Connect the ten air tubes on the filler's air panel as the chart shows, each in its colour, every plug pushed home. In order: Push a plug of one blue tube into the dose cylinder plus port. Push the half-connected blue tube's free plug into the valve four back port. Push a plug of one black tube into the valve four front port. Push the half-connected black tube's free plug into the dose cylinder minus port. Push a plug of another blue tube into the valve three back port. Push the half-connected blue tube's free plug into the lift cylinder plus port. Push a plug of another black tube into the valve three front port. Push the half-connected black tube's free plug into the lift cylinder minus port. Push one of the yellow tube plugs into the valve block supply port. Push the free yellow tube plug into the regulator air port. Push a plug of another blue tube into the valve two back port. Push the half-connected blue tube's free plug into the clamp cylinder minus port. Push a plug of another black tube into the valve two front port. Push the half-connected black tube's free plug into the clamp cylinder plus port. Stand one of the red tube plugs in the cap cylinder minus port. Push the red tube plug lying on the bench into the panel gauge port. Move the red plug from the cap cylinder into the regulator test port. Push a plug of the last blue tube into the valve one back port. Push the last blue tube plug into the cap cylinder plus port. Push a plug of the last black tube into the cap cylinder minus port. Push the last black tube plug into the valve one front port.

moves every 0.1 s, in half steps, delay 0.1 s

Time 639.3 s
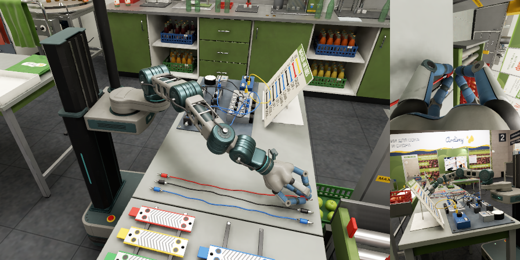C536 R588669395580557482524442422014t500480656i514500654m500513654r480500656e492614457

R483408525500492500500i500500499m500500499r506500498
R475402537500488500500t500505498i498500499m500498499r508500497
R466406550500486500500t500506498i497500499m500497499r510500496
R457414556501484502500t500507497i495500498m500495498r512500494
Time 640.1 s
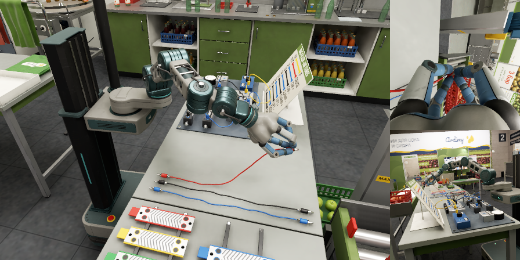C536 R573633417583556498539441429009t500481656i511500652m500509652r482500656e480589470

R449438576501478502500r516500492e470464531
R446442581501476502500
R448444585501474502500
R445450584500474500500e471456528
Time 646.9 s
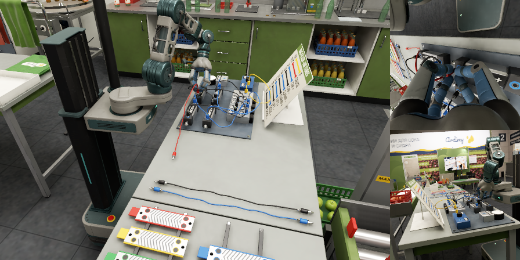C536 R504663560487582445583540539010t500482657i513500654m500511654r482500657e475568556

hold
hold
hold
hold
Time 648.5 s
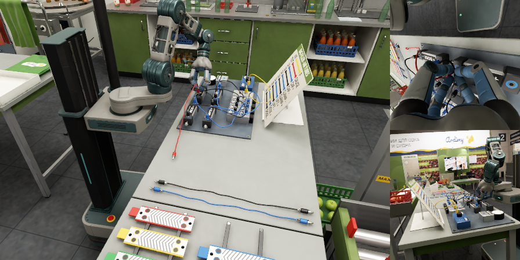C536 R504663560487582445583540539009t500483657i512500654m500511654r483500656e475568556

R500512500
Rt500505498i497500499m500497499r509500497
hold
hold
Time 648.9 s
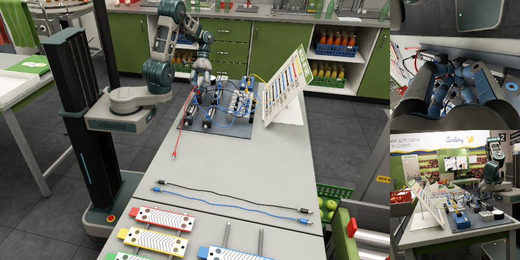C536 R504664560487582445583540539009t500483657i512500654m500511654r483500657e475569557

Rt500506497i497500499
hold
hold
R500502500
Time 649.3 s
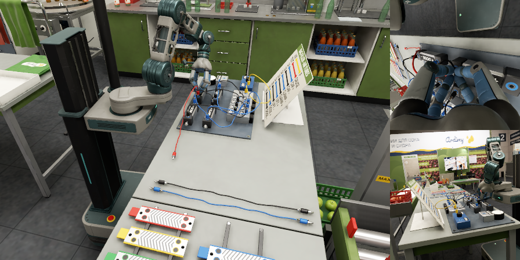C536 R504664560487582445583540539005t500487655i512500654m500511654r487500655e475569557

R500504500t500501500
Rt500495503i505500503m500506503r497500502
Rt500497502i502500502m500502502r500500501
Rt500501499i496500498m500496498r505500497
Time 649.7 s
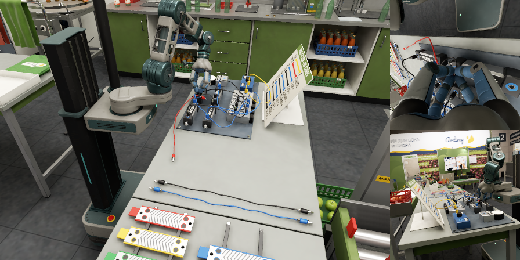C536 R504665560487582445583540539010t500484657i514500656m500514656r486500656e475569557

Rt500500501i502500501m500503501r498500501
Rt500499501
Rm500504502
hold
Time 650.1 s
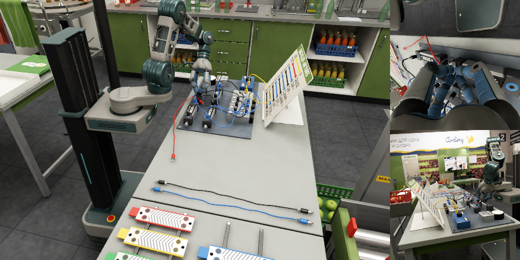C536 R504665560487582445583540539013t500484657i515500657m500516657r485500657e475569557

R500498500i501500501
R505490506502500499500
R510478513506500499500t500495500i505500500m500505500r494500500
R517468514508500499500t500492500i508500500m500508500r491500500
R523462512506500499500t500496500i505500500m500505500r495500500
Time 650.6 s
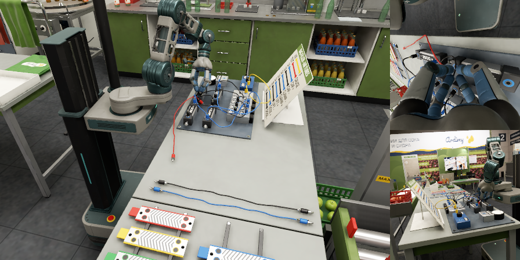C536 R506662562487584447583538541018t500481657i518500657m500518657r482500657e475568556

R526462510504500500500t500493500i508500500m500508500r492500500
R526464508504500498500
R523468503504500498500
R518474501m500502500
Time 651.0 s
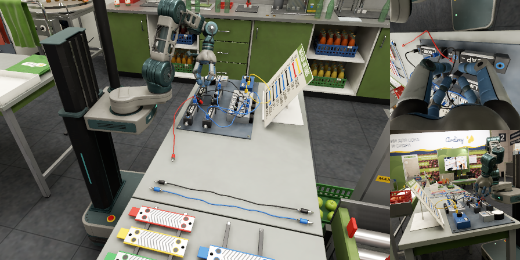C536 R511654564488586451583536542033t500474657i526500657m500526657r474500657e475568557

R510486502
hold
hold
hold
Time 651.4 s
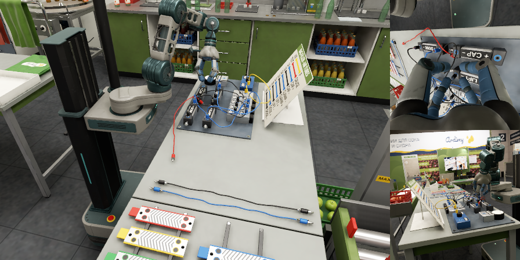C536 R513651565488587452583536542035t500473657i527500657m500527657r473500657e476569560

R485500491504506498500t500505500i495500500m500495500r504500500
R468498483507514497500
R453494468513522494500t500502500i498500500m500499500r502500500
R444494464517528494500t500504499i494500498m500494498r506500498
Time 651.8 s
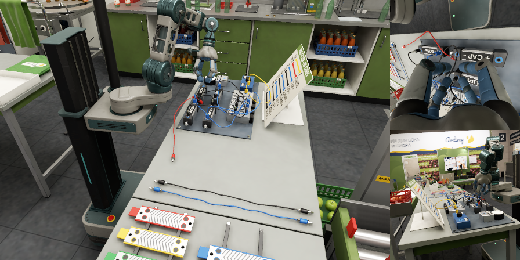C536 R509651562486588455587533538027t500477657i524500657m500523657r476500657e472565548

R442494458519530494500t500501500i499500500m500499500r501500500
R444496457520532491500t500504499i494500498m500493498r506500498
R448498458522532490500t500499501i501500501m500501501r499500501
R454502455522532490500r499500501
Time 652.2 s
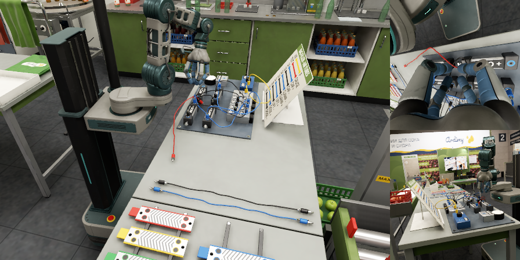C536 R497651554484594470595522521021t500479657i520500656m500520656r479500656e459561525

R458506455521530488500
R461510458518530487500t500499500
R468512462515524489500e436522430
R476514467513520490500e455518435
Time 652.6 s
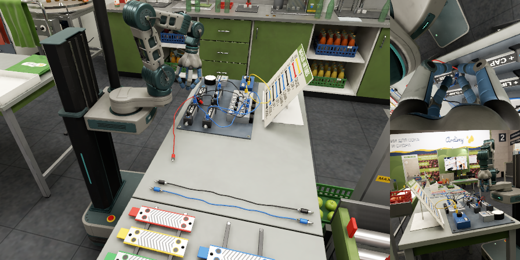C536 R488652545489599487599511503025t500478658i522500657m500522657r478500657e443565508

R482514469511516491500e479508424
R482522469510514489500e498494413
R482532464512514488500e503486418
R484534470511510491500e496484443
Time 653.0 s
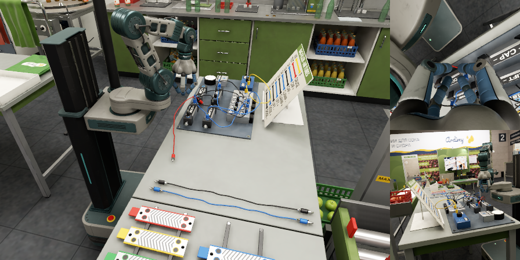C536 R485657539497600496600503492025t500478657i522500657m500522657r478500657e441564491

R487530482507506492500e495488469
R494520492e497492488
R498508496502500499500
hold
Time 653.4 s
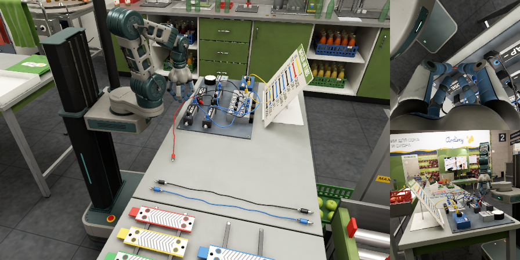C536 R483662535502600500599498488025t500478657i522500657m500522657r478500657e441563487

hold
R500520500
R500538500
R500540500
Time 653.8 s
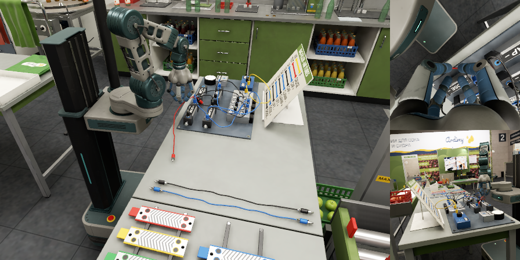C536 R483665535501600500599499488025t500478657i522500657m500522657r478500657e443561489

R500530500
R497516499502500499500
hold
R500500500
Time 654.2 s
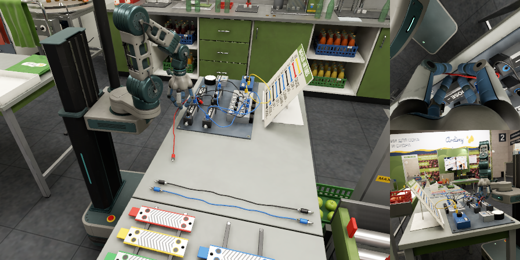C536 R482671535501600501599499488025t500478657i522500657m500522657r478500657e445561491

Rt500505500i495500500m500495500r505500500
hold
Rt500505500i495500500m500495500r505500500
Rt500505500i495500500m500495500r505500500
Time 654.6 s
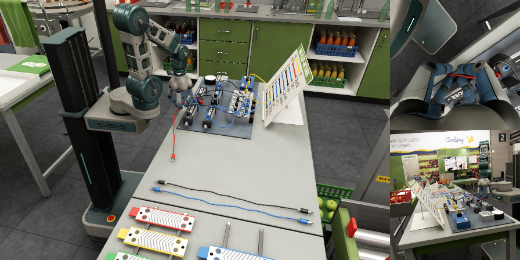C536 R483671535502600501599499488018t500482658i518500657m500518657r481500657e445561491

Rt500505500i495500500m500495500r505500500
Rt500505500i495500500m500495500r505500500
Rt500505500i495500500m500495500r506500500
Rt500506500i495500500m500495500r506500500
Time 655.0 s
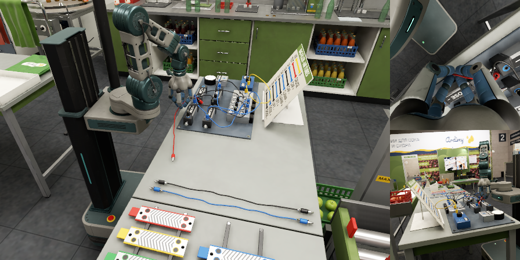C536 R483671535502600501599499488008t500487658i514500658m500513658r485500658e445561491

Rt500506499i494500499m500494499r507500499
Rt500508499i493500499m500493499r509500498
Rt500504498i492500499m500492499r510500498
Rt500505498i495500498m500496498r506500497
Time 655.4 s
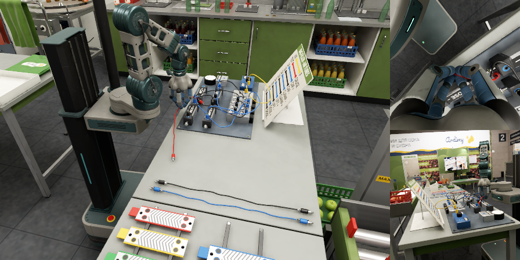C536 R483671535502600501599499488004t500489660i512500660m500512659r487500660e445561491

Rt500510495i489500494m500489494r513500493
Rt500514493i483500490m500483490r519500489
Rt500516492i479500488m500479488r523500487
hold
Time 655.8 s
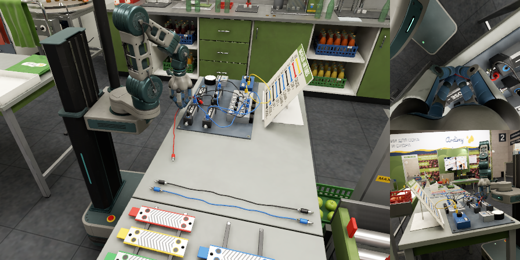C536 R483671535502600501599499488003t500490659i512500659m500511659r488500660e445561491

hold
Rm500480489
hold
R501486502498500501500
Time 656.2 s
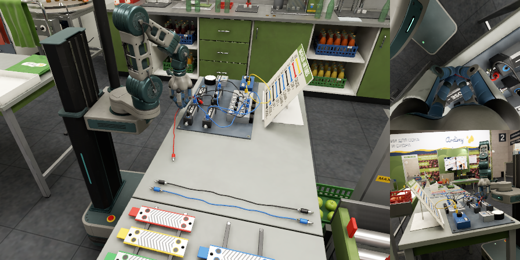C536 R483671535502600501599499488002t500490659i511500659m500511659r488500660e445561491

R503470503497500503500
R504454505498500505500
R504446505496500506500
R505442502494500507500
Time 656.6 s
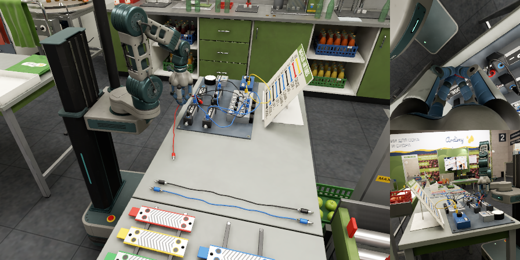C536 R483663536499600499599501488002t500490659i511500659m500511659r488500660e443561489

R504442500494500507500
R503442497494500507500
R503442492494500507500
R501444488494500507500
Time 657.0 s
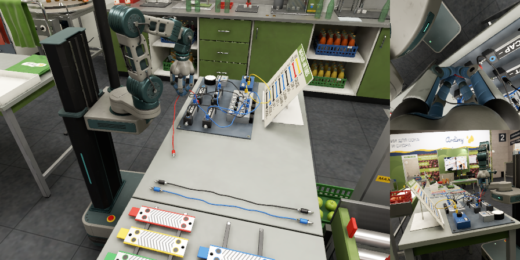C536 R484651535495600496599505488002t500490659i511500659m500511659r488500660e441561488

R500448485494500507500
R499456483494500507500
R500466485
R500480491497500503500
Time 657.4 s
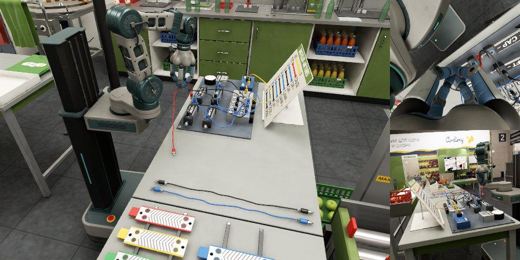C536 R484640532490599492599509487002t500490659i511500659m500511659r488500660e439562487

hold
hold
hold
hold
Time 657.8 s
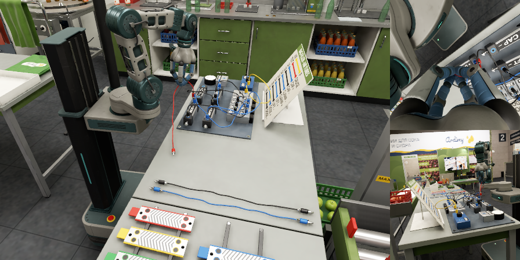C536 R484638531489599492599510487002t500490659i511500659m500511659r488500660e439562487

hold
hold
hold
hold
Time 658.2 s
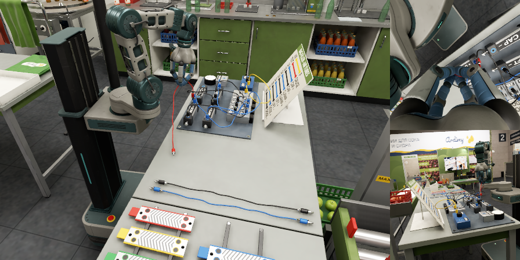C536 R484638531489599491599510487002t500490659i511500659m500511659r488500660e440562487

hold
hold
hold
hold
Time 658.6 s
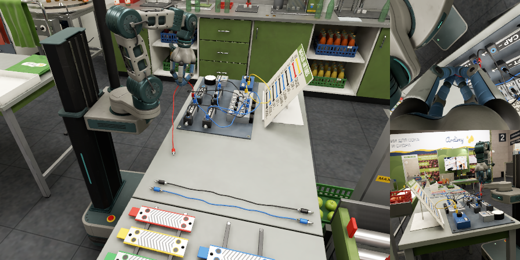C536 R484638531489599491599510487002t500490659i511500659m500511659r488500660e440562487

R497500499
R488502492500492500500
R478504479500484500500
R470508452500476500500
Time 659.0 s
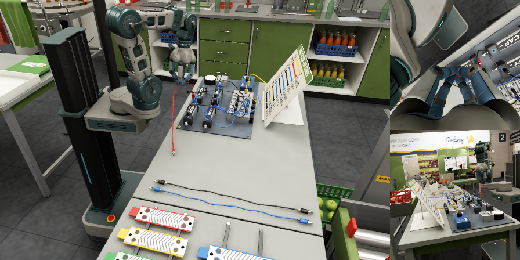C536 R482639530489599491599510491002t500490659i511500659m500511659r488500660e437562485

R467510427502472499500
R471508410503478497500
R478506402503484497500
R484506400503494497500
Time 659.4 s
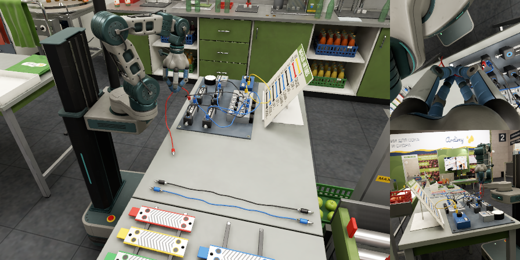C536 R476641514493599492599508509002t500490659i511500659m500511659r488500660e422566475

R487506398501506497500
R496504399501520497500
R509504402501528497500
R523504409500534496500
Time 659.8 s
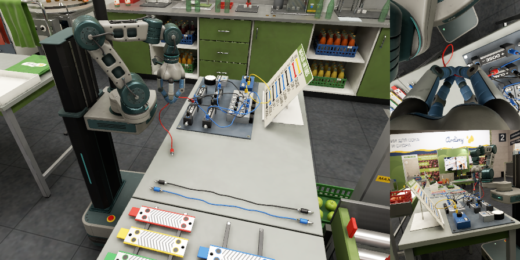C536 R475642492494600495600506502002t500490659i511500659m500511659r488500660e409566480

R533506417502538495500
R543506430502540495500
R550506440501540493500
R557506446501540493500
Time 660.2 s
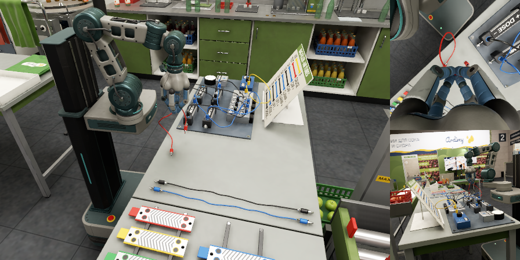C536 R482643476496600499597504475002t500490659i511500659m500511659r489500660e416562487

R562504448501540493500
R572506450500540496500
R579508451498540496500
R585510451497538497500
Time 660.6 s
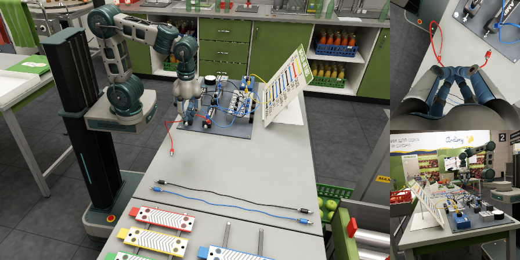C536 R496644465499600501586501448002t500490659i511500659m500510659r489500660e432561485

R591510453497536499500
R594510456499534498500
R595512457499530498500e592520470
R592514461499524498500
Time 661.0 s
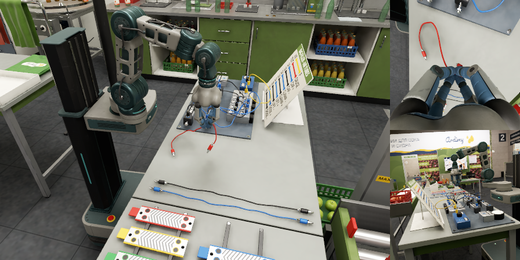C536 R515646455499600501570501428002t500490659i511500659m500510659r489500660e453563480

R591516464499520498500
R584516471497516499500
R571516477497512499500
R555512482499508498500
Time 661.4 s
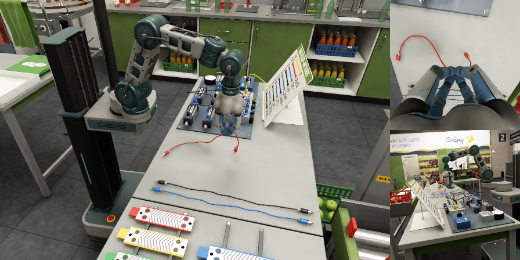C536 R533649449499600500560501420002t500490659i511500659m500511659r489500660e470569475

R541510488499504498500
R522506495
hold
hold
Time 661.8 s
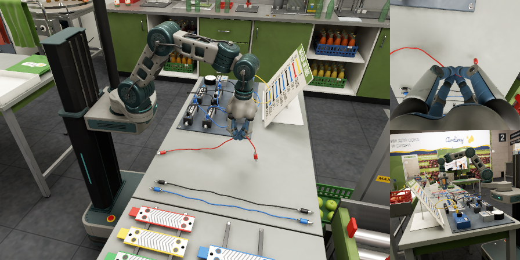C536 R540651446499600500557501418002t500490659i511500659m500511659r489500660e475572474

R500500500
hold
hold
hold
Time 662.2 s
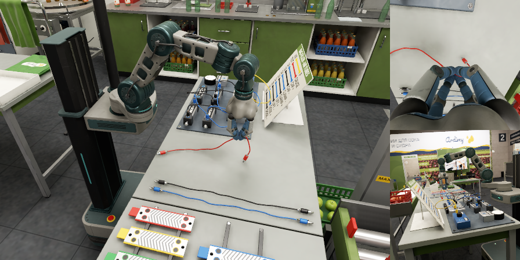C536 R540651446500600500557500418002t500490659i511500659m500511659r489500660e475572475

hold
hold
hold
hold
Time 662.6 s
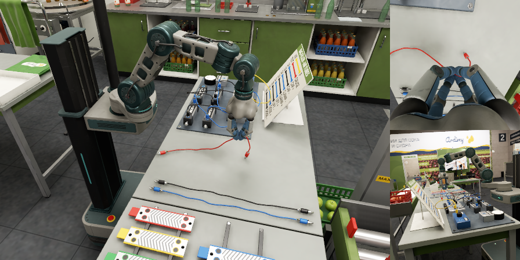C536 R540651446500600500557500418002t500490659i511500659m500511659r489500660e475572475

hold
hold
hold
R507502490500490500500
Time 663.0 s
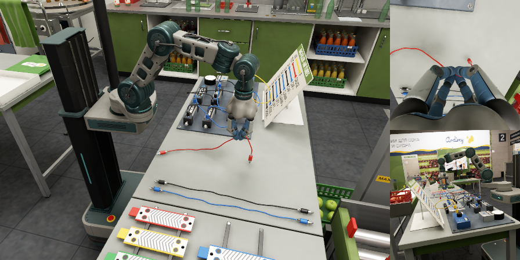C536 R540651446500600500557500418002t500490659i511500659m500511659r489500660e475572475

R513504479500476500500
R514508472500468500500
R510512469499464498500
R505514467499462498500
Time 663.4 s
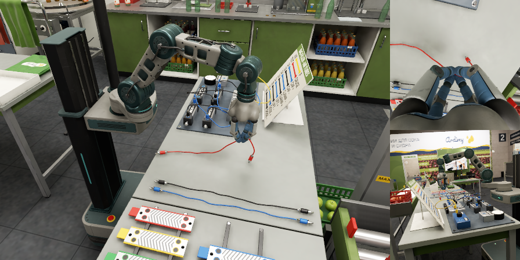C536 R542652442500600500571500430002t500490659i511500659m500511659r489500660e478575471

R500516467500462500500
R498520466500462500500
R493524466499462498500
R493526464500462496500
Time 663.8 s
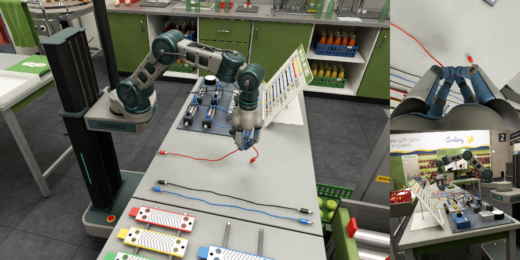C536 R543656435500600500588500453002t500490659i511500659m500511659r489500660e479578467

R491530465500462496500
R490534463501462497500
R488536464503462497500
R488538464504462494500
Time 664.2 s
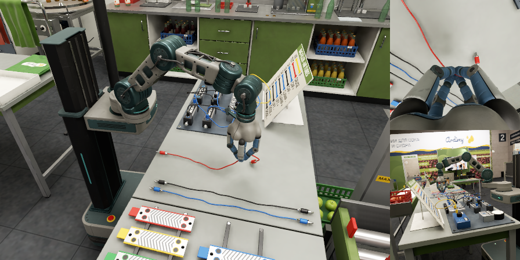C536 R541663427502600502598498480002t500490659i511500659m500511659r489500660e479582461

R483542466504462494500
R479546468505464496500
R477546469505468496500e484528464
R480540476504474494500
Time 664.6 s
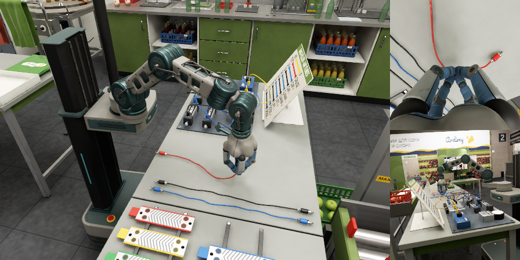C536 R537673420504600506600495507002t500490659i511500659m500511659r489500660e477587453

R485532485503482497500
R493518494
R499506498500498500500
hold
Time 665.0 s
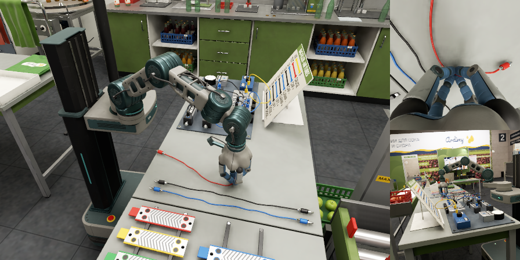C536 R535678417505600508598493518002t500490659i511500659m500511659r489500660e476590450

hold
hold
hold
hold
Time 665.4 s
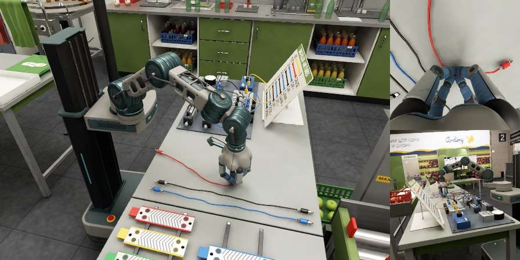C536 R535678417506600508598493518002t500490659i511500659m500511659r489500660e475590451

hold
hold
hold
hold
